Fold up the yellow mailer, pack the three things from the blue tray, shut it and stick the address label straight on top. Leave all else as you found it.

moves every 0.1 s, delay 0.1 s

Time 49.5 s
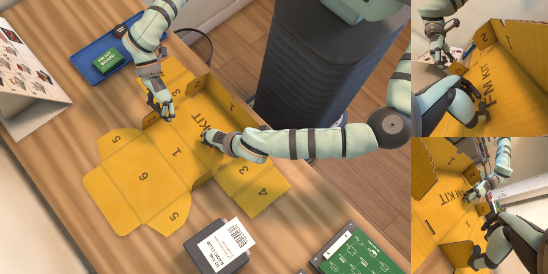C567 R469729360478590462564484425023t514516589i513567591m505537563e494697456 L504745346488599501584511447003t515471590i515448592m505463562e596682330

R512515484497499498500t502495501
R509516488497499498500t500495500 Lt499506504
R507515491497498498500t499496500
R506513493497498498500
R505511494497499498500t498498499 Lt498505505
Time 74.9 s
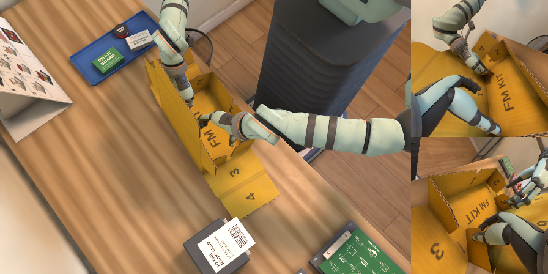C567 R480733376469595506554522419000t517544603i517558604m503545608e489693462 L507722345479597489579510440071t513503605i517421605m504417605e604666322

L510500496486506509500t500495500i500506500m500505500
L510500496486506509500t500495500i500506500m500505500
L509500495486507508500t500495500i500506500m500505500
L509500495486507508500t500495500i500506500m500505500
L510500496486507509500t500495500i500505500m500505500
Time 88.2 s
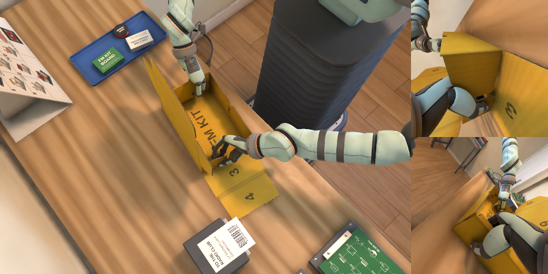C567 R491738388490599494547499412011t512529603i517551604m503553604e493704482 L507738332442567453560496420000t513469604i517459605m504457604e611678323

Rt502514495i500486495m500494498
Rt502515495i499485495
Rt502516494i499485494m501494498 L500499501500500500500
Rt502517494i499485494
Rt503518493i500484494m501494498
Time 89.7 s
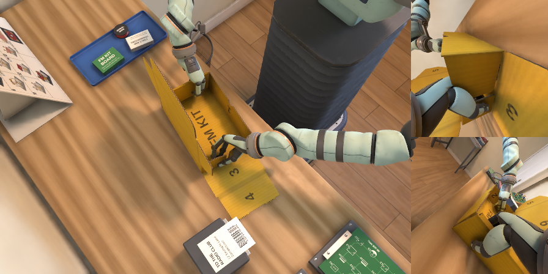C567 R491738389490599494547500412005t512531603i518548605m504549604e493704482 L507738333442567454560496420001t513471604i518458605m503456604e611678323

Lt501501500i500498500m500497500
Lt501504500i500495500m500495500
Lt500505500i500490500m500495501
Lt500505500i500492500m500495501
Lt500504500
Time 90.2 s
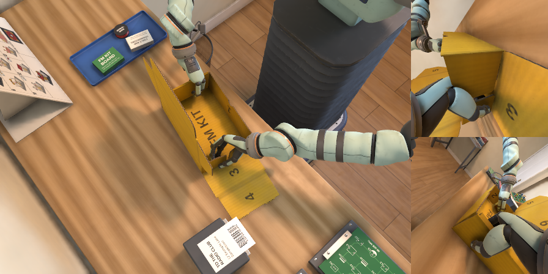C567 R491738389490599494547500412005t512531603i518548605m504549604e493704482 L507738332442567453560496420013t513475604i518450605m503451604e611678323

hold
hold
L501498500
L501492500t499500501
L501485499499499501500
L501477500t500498500
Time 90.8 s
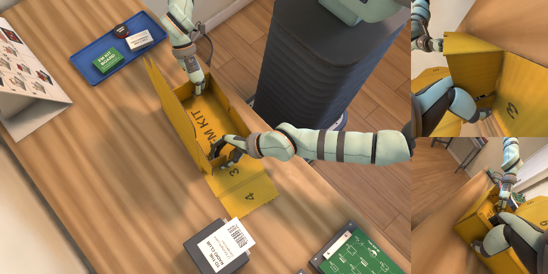C567 R491738389490599494547500412005t512531603i518548605m504549604e493704482 L507736332442567453560495420017t513478605i518448605m503449605e612677322

L501470500500500500500t500496500
L500466501t500496500
L499466504501500499500t500497500
L491473517506500493500
L482482532512501485500
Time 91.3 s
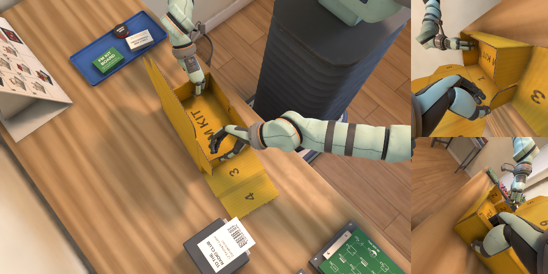C567 R491738389489599494547500412005t512531603i518548605m504549604e493704482 L507720333444569454560496420013t513474605i518448605m503449605e610664320

L475489541516501481500
L473493545517500479500
L473495547517500478500
L474496547518500479500
L474497547518500480500
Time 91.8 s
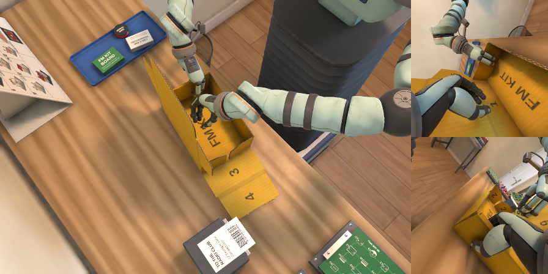C567 R491738389489599494547500412004t512531602i518548605m504549604e493704482 L493717357475594479558497419013t513474605i518448605m503449605e582657332

L474498546517500480500
L478500540512500486500
L484503531505500494500
L491503517
Rt504522489i499480489m500492496 L498500505
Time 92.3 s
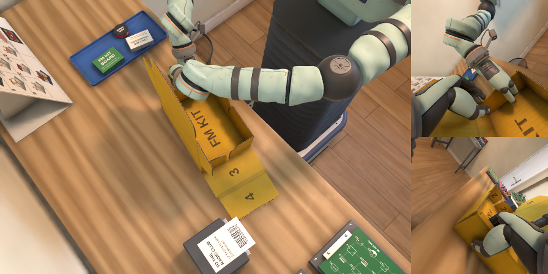C567 R490738389490599494547500412004t513532602i518547605m504549604e493704482 L482718379501600500557499418013t513474605i518448605m503449605e564662352

hold
hold
hold
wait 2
L503499499501500500500
hold
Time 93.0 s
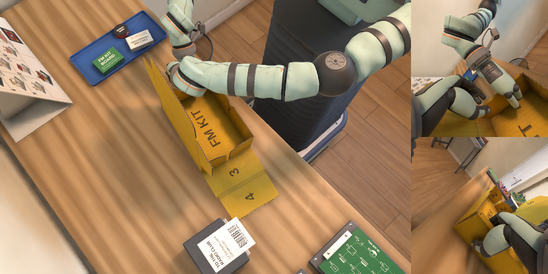C567 R491738389490599494547500412004t512532602i516547604m503548603e493704482 L482718380500600500557500418013t513474605i518448605m503449605e565663352

hold
L501498500
hold
L501500500
L501504499
L501507499
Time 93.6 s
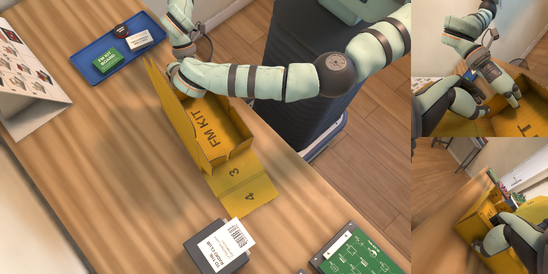C567 R491738389490599494547500412004t512532602i516547604m503548603e493704482 L482719379500600500557500418013t513474605i518448605m503449605e564663352

L501508499
L501508499
L502508499
L503507499
L503507499
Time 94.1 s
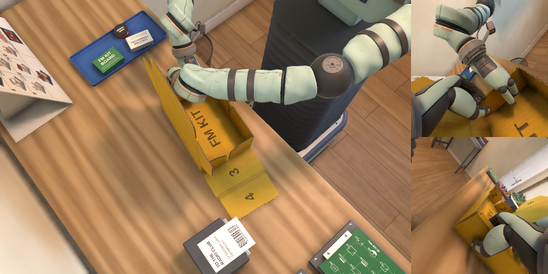C567 R491738389490599494547500412004t512532602i516547604m503548603e493704482 L482724379500600500557500418011t513474605i518450605m503449604e564666353

L502507498m500499501
R500501499 L502508499m500497502
R500502499 L502508499i500496502
R500503499 L502509499m500494503
Li500495501
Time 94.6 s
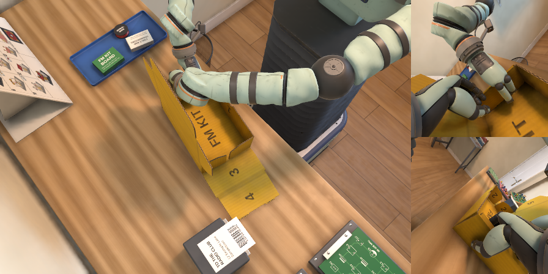C567 R491738389489599494547500412003t512532602i516547604m503548603e493704482 L482725378499600501558502418010t513473605i517450605m504452603e565668353

R500503499500500500500 Lm500493504
Lm500492504
Li501495501
L501509501i501495501m500491504
hold
Lm499491504
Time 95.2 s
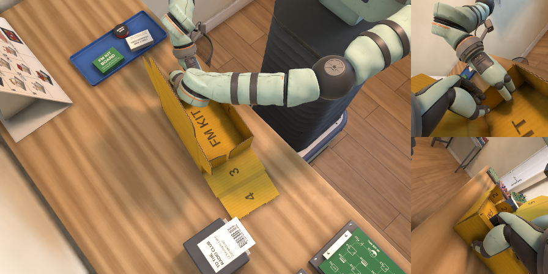C567 R491738389489599494547500412004t512531602i516546604m503548603e493704482 L482725378498600501558502418011t513473605i518449605m504451604e565668353

Li500495501m499491504
Li500496501
L501510500m499491503
L501513499
L502514498i500498501
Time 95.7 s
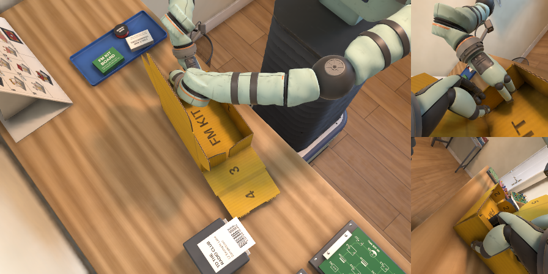C567 R491738389489599494547500412004t512531602i516546604m503547603e493704482 L482725378498600501557503418014t513473605i518446606m503448606e565668353

hold
L501513499m500494503
Li500501500
Lm500495503
Li500502499
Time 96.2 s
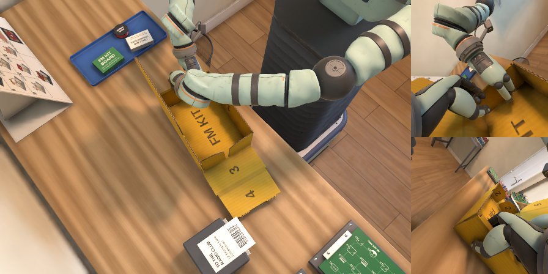C567 R491738389489599494547500412004t512530602i516546604m503547603e493704482 L482725378497600502557503418015t513473605i518446606m503447605e565669352

Li500502499m500495503
hold
R500502499 L502514499
L502517499
hold
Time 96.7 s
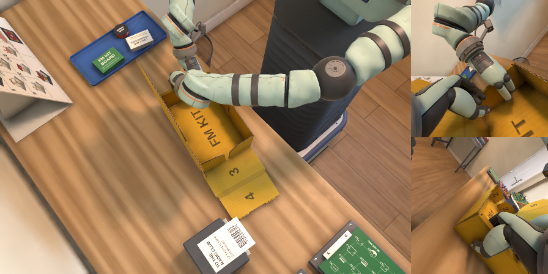C567 R491739389489599494547500412004t512531602i516546604m503548603e493704481 L483726378497600502558503418011t513473605i518449605m504450605e565669352

Lm499491504
hold
Lm499490504
hold
Lm499489504
hold
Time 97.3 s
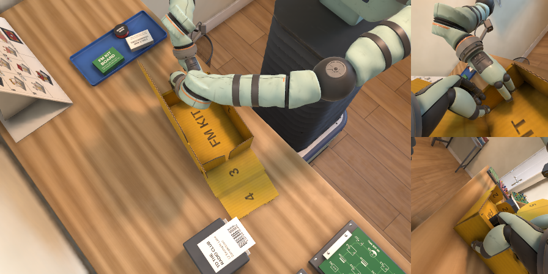C567 R491739389489599494547500412004t511531602i516546604m503548603e493704481 L483726378497600502557504418011t513473605i518449605m503451604e565669352

L501514499m499488505
R499500499 L502507500i500498501e497496503
R499499499 L503498501i500499501m500488505
L502488501i500501500
R501498499 L502481502i500501499m500493501
L503484501m500497500
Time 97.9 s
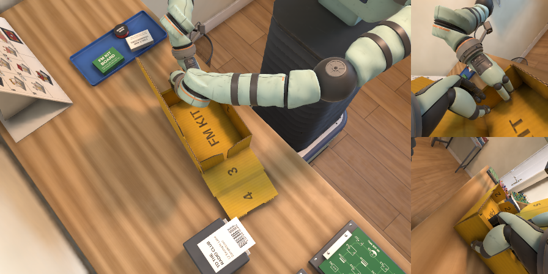C567 R490739389489599494547500412004t512531602i516547604m503548603e492704482 L483723378499600501557501418017t513473605i518448606m503440609e566664350

Lm500506497
Rt504523490i500481490 Lm500509497
Lm500508497
hold
hold
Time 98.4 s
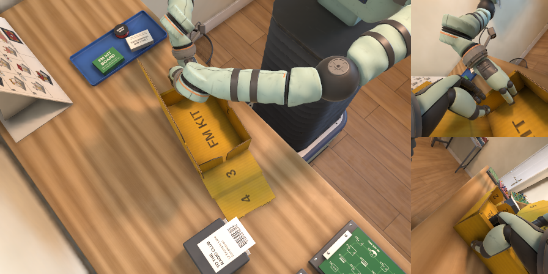C567 R490738389489599494547500412004t512531603i518547604m503548603e493704482 L483720378500600500557500418013t513473605i518448605m503447606e566663350

R502498500
R503498500
hold
hold
hold
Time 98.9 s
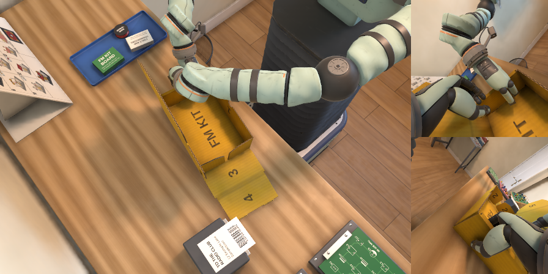C567 R491738389489599494547500412004t512531603i518547604m503548603e493704482 L483720378500600500557500418013t513473605i518448605m503448605e566663350

Lt500501500i500498501m500501499
Lt500508502i500489503m501507495
Lt500522502i498476502m501515480
Lt500532500i496469499m502516465
Lt500530497i495473496m501509466
Lm501501477
Lm500499490
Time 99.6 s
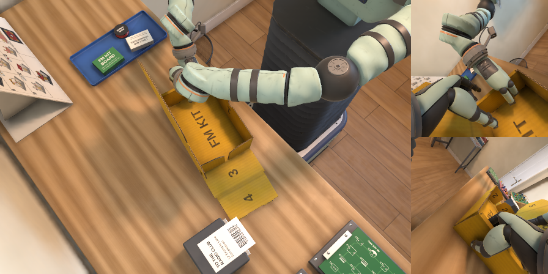C567 R491738389489599494547500412004t512531603i518547604m503548603e493704482 L483720378500600500557500418053t513505605i514415605m505465569e566663350

hold
Lm500500498
Rt502512496i499490496m500496498 L506498495500500501500t500494501i500506501
Rt500501500i500499500m500499500 L513499484500500502500t500491499i500511494
Rt500499500i500501500m500501500 L520499472500500503500t500488495i500512492
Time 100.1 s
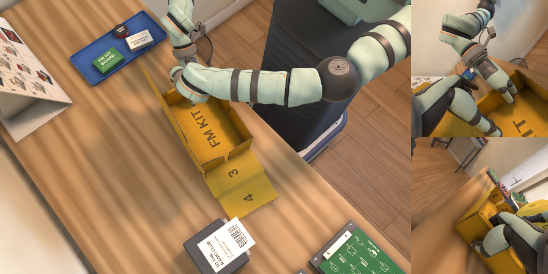C567 R491738389489599494547500412005t512531603i518547604m503548604e493704482 L484720376499600500557501418055t513508604i513416605m505464563e569663346

Rt500498500i500501500m500502500 L527499463501500504500t500487488i500509489
Ri500502499m500502499 L530499458501500504500t500488488i500507489e532503470
Rt500498500i500502500m500503500 L531500457501501504500t500494492i500503494e532502474
Rt500491501i500510500m500509501 L530500458501501504500t500496495i500503496
R501498501t501486501i500513501m500511502 L530500459500500504500t500499500i500501500
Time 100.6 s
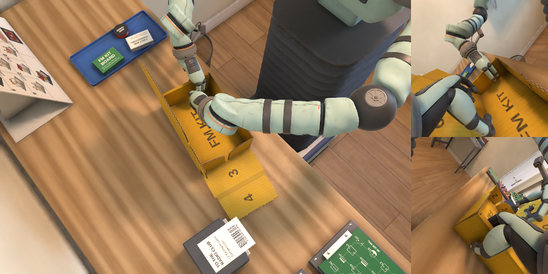C567 R491738389489599494547500412011t512528603i518550604m503551604e493704482 L499720354491600501557506418031t513491592i513431592m505464563e587665330

R501495501t501489501m500510501 L530500459500500504500t500493499i501507499m500500498
R501489500 L530499458501501504500t500498499i500500499m500500499
R501477500 L529501458501501504500t500500499i500500499m500500501
R501462501 L528504458500500504500m500500501e523505492
R500459494499503499500 L527509460500501504500e518510496
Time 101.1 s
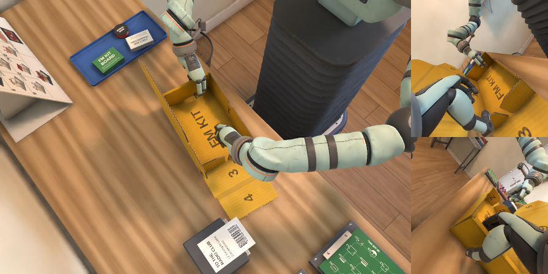C567 R491731389489599494547500412035t513516604i518563605m503563605e489699482 L514721331483598503555512418027t513488591i513433591m505464562e604668322

R500466482498507497500 L524517462499502503500e510519501
R500480469496512495500 L522524463498503503500e503523505
R498498458495516494500 L520528465497503503500e496524508
R497517461495516495500 L517527469497503503500e491522510
R497536475497512497500 L515523476497503502500e486516510
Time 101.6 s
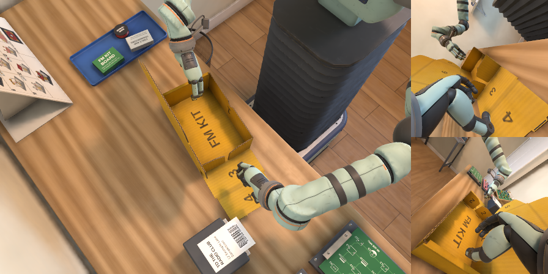C567 R490721373495599490528491404035t513515604i518563605m503563605e490698468 L526733309476597501551514415028t513489591i513433591m505464562e606680325

R496544488498508499500 L510515486e487509508
R497541494499505500500 L504504496e491503505
R499534498499503500500
R500523501
R500512502
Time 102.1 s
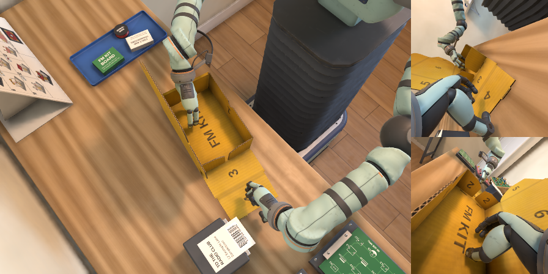C567 R489741367497599488516489402035t513515604i518563605m503563605e498706466 L530739303475597500549513414028t513489591i513433591m505464562e604682327

R500510501
hold
Rt501499501
R499509501
hold
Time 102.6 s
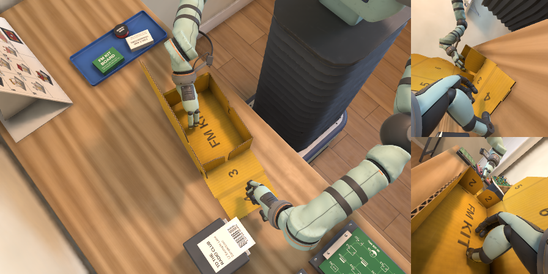C567 R489741367496599489516490402035t512516604i518563605m503563605e498706465 L530739304475597500549512414028t513489591i513433591m505464562e603682327

Rt501499502
L498499499
Rt501498502 L497499499
hold
hold
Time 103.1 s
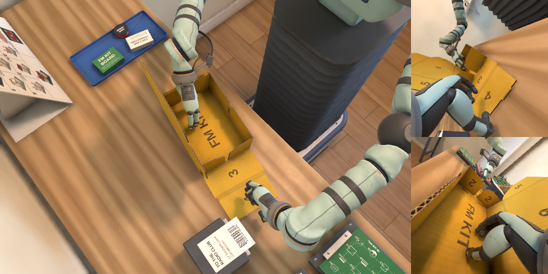C567 R489741367496599489516490402034t513516605i518563605m503563605e497706465 L529739303475597500549512414028t513489591i513433591m505464562e602682327

hold
R498510502 L499499502 B500501500
R496510505 L497499504 B500504500
R495510507 L495499505 B500507500
R494510508t500496500 L493499507 B500510500
R493510509 L493499507 B500511500
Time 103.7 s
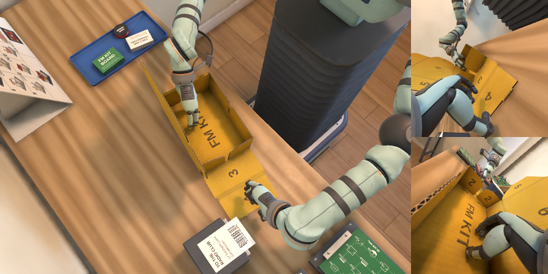C567 R488741367496599489516490402033t514517605i518563605m503563605e498705465 L529739304475597500549512414028t513489591i513433591m505464562e604682325

R494510508 L494499507 B500510500
R495510507t500496500 L495499506 B500508500
R496510506 L496499504 B500505500
Rt501499500
hold
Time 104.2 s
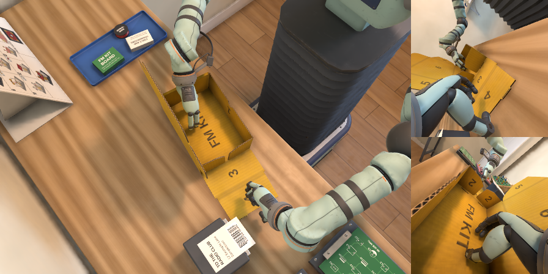C567 R489741366496599489516490402037t512514604i518563605m503563605e500705464 L530739303475597500549513414028t513489591i513433591m505464562e606683323

hold
Rt501499501
hold
Rt500498502
hold
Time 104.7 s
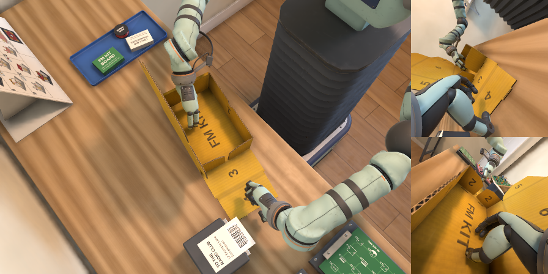C567 R489741367496599489516490402035t513515604i518563605m503563605e500705464 L529739303475597500549512414028t513489591i513433591m505464562e606683323

hold
hold
R499500500500500500500 L499501501
R497505501 L498509503
R496510503498500499500 L497517506
R498511505t498500500 L498515506
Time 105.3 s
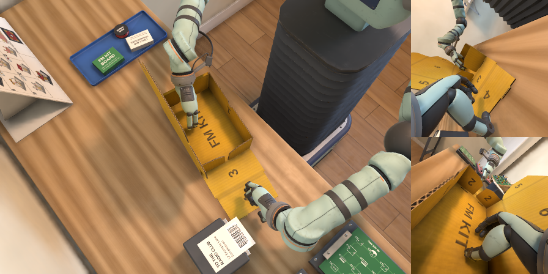C567 R488741366496599490516490402036t515514605i518563605m503563605e500705464 L528742304475597500549513414028t513489591i513433591m505464562e604685324

L498509505
Rt497498500 L496504505
Rt497497500 L495502507
Rt497496500 L495502507
L496502505
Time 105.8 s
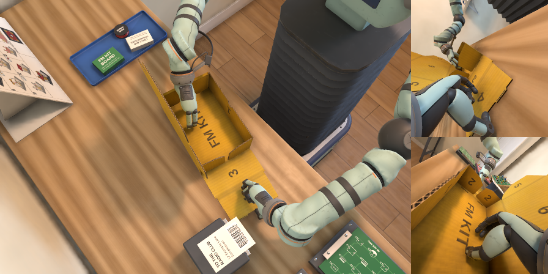C567 R488741367497599490516490402033t514517604i518563605m503563605e500705464 L527745307475597499549512414029t512490591i513433591m505464562e603686325

Rt496496500 L496501505
Rt497497501 L497500504
R498510502498499500500t497497501 L497498504t501498499
Rt496497501 L497494504t501497499
L497490504
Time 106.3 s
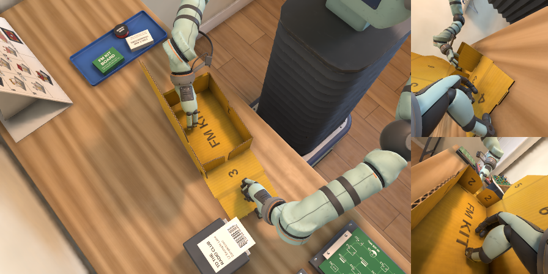C567 R488741367497599489516490402035t514515604i518563605m503563605e500705464 L527745307475597499549512414031t513491591i513433591m505464562e604686325

L496486505
Rt495498501 L495483507t501495498
L495483508
L496489507
Rt495498501 L496496505501500500500t500495498
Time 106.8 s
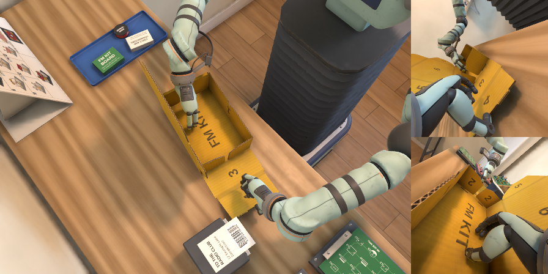C567 R488741367496599489516490402035t513515604i518563605m503563605e500705464 L527737308475597499549512414030t513490591i513433591m505464562e607683323

hold
hold
L495492509504501502500t500498498i500503500
L493484514507502504500t500499499i501508500
Rt496499500 L492484515508502504500t500497500i500501500
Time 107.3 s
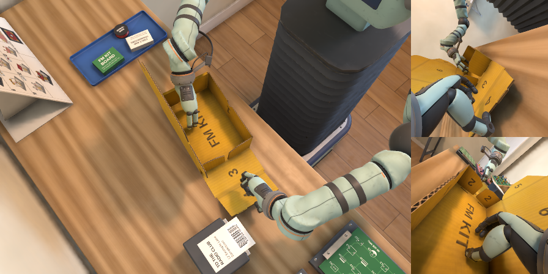C567 R488741367496599489516490402036t512514605i518563605m503563605e500705464 L526734310473596503548516414028t513489590i513434591m505464562e608683322

Rt496500500 L491486516508502504500t500495499i500502499m500500499
L489489517508502504500m500500498
L489493518509502505500t501493499i500503499m500500497
Rt497499500 L489497517509502505500t502494500i501504500e493513509
Rt497499500 L490501514508502504500t502495500m500500498e491515511
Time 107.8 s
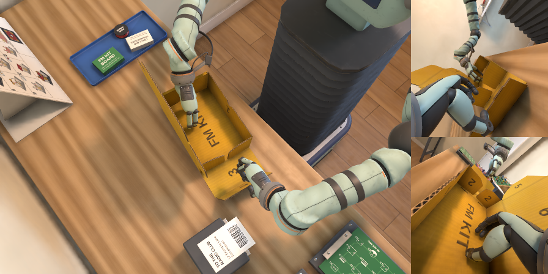C567 R488741367496599489516490402035t512515605i518563605m503563605e500705464 L522727319465592518543532416021t512484589i514438590m505463560e606685324

L493506509506502503500t502495500i500504499m500500498
L496510505t502496500i501505499
L498512500499499499500t502497501i501506499m500500498
L500510496495498497500i500504500
L502508494493498496500t501499501i500501501
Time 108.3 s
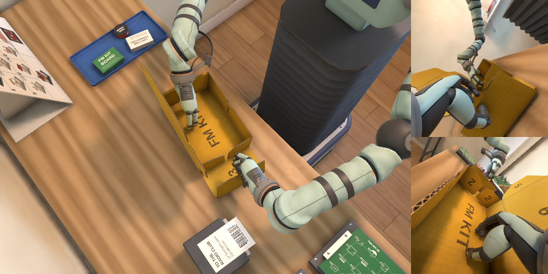C567 R488741367496599489516490402035t513515604i518563605m503563605e500705464 L520730321464591522541537417010t514477589i515445589m505463558e604688327

Rt497499500 L502507493493498496500t500503501i499497502m500500505
L501503496495499497500t500504502
L500501499t500503501m500500504
Lm500500503
Rt497499501 Lm500499504
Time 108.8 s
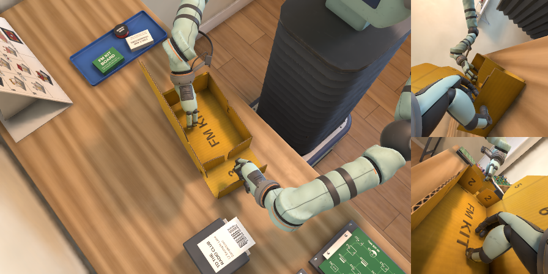C567 R488741367496599489516490402035t513515604i518563605m503563605e500705464 L521732319468594513545527415013t514479591i514443591m505464559e605688326

Lt500497500i500503500
L500503498498500498500t501495500i501505500m500500504
L500504496496499497500m500500503
L501505496497499498500i500505500
L501505495t500498500i500505500
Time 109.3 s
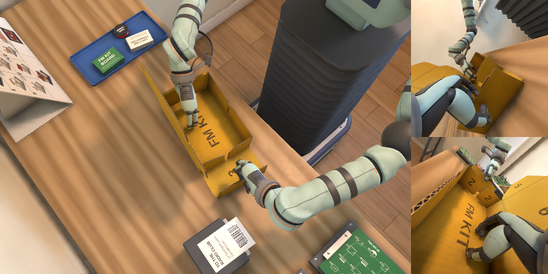C567 R488741367496599489516490402035t512516604i518563605m503563605e500705464 L522732318469595509546523414007t515475591i515447592m505463559e606687325

L501505496t500498500i501505500
L500505497t500498500i501505500
L500505497t500497500i501505500
L500504498i500505500
Rt498498501 L499504499t499496500i500505500
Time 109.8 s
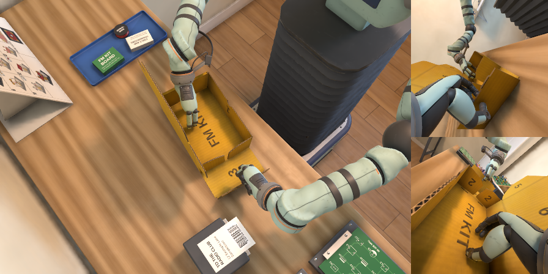C567 R488741367496599489516490402035t512516604i518563605m503563605e500705464 L523733316469595509546523414000t515472591i516454592m505464559e606687325

L499504499t500496500
Lt500495500i500501500
Lt500498498i500503498
Lt501495496i502507495m500500502
Lt501491494i502511493m500499499
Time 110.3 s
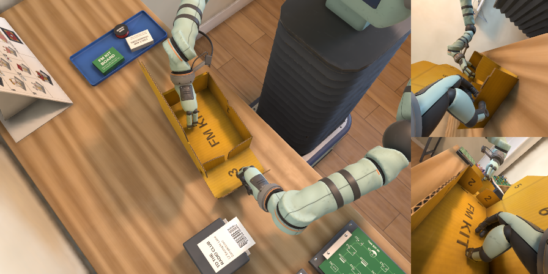C567 R488741367496599489516490402035t512515605i518563605m503563605e500705464 L523733315470595509546523414000t515469591i516457592m505464559e606687325

Lt501489494i502511493m500500498
Lm500500498
L498502501m500500498
L498499502498500498500m500500498
L497494503495499497500m500500498
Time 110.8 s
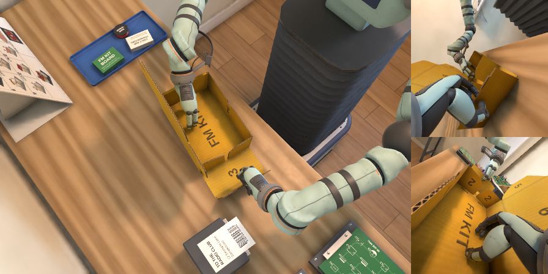C567 R488741367496599489516490402035t513515605i518563605m503563605e500705464 L523733315470595509546522414000t515469590i517458591m505464556e606687325

L494487507491497496500i502510493m500499498
L492482513487497495500t501492496i501507495
L489481518484496495500t501493496
L487481522483495495500t501492496m500499499
L486482525483495496500t501494497i501505497
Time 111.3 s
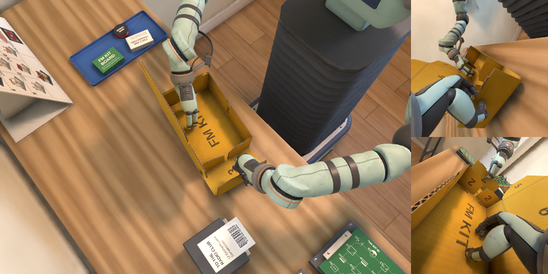C567 R488741367496599489516490402035t513515605i518563605m503563605e500705464 L519726321478596484553498415000t515469590i516458592m505462553e608680321

Rt498499500 L485485526484495496500t501493497i501506496
L484490527485496496500t501492496i501507495
L484494526487496497500t502490495i501509494
L485498524489496499500t502489494i501510492
Rt498500500 L488500520492497500500t502488494i501512492
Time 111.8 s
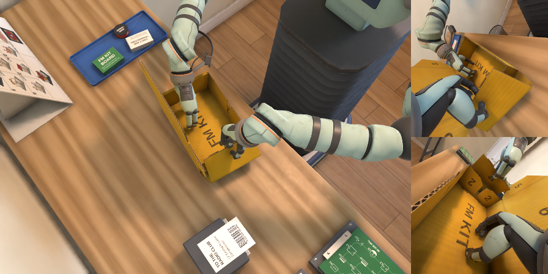C567 R488741367496599489516490402035t513515604i518563605m503563605e500705464 L512720334487589456559471425000t514470590i517457593m505462553e599673323

L493501511496499500500t503488494i502512491
R499510501
Rt497499501
hold
L500500498502500500500t503492497i502508494
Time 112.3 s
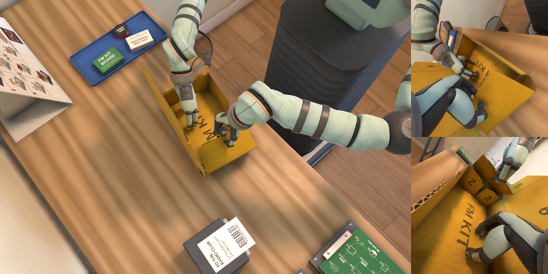C567 R488741367496599489516490402035t513516604i518563605m503563605e500705464 L510720338488586450560466428000t513470590i516457593m505462553e597673324

L503499493504501500500t501498500i501502499
Rt497500501 L506499486507502501500t500501500i500499500
L510499480512504501500t500502500i500499500
L511496477517505501500t500502500i499498500
L511487478522505500500t500503500i499497500
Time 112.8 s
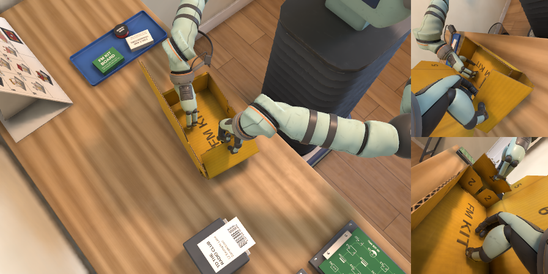C567 R488741367497599489516490402034t513516604i518563605m503563605e500705464 L513719332485592463557478421000t513471590i516456593m505462553e603674321

L510481483525504498500t500507500i499491499m500500502
L511483490525503497500t500512500i498486499m500501505
L511488496524503497500t500515500i498483498
L510492499521502496500t500509500i499488499m500500505
L507495499515501497500m500500505
